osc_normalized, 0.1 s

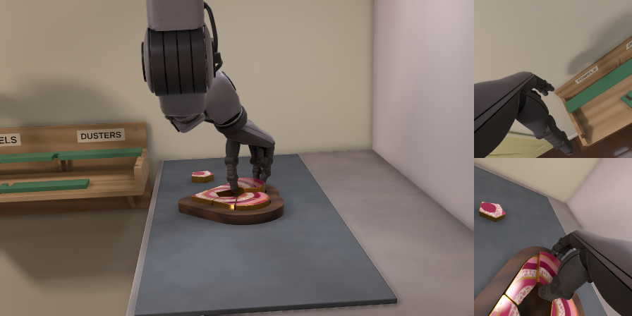R 330 -343 50, 0 0 -100, 72 -70 0, 63, tips 15 7 125, 24 85 125, 5 84 125, -12 42 57, -28 39 52. L 592 425 264, 0 0 -100, -100 0 0, 96, tips 15 12 123, 26 -105 124, 5 -106 125, -16 -106 122, -40 -102 103. Camera -958 -253 404, 97 -5 -23, -6 -100 -4

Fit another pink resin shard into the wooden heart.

[-0.004, -0.002, -0.004, 0.000, 0.000, 0.000, 0.00, 0.000, 0.000, 0.000, 0.000, 0.000, 0.000, 0.000, 0.000, 0.000, 0.000, 0.000, 0.000, 0.000, 0.000, 0.000, 0.000, 0.000, 0.000, 0.000, 0.000, 0.000, -1.00, 0.000, 0.000, 0.000, 0.000, 0.000, 0.000, 0.000, 0.000, 0.000, 0.000, 0.000, 0.000, 0.000, 0.000, 0.000]
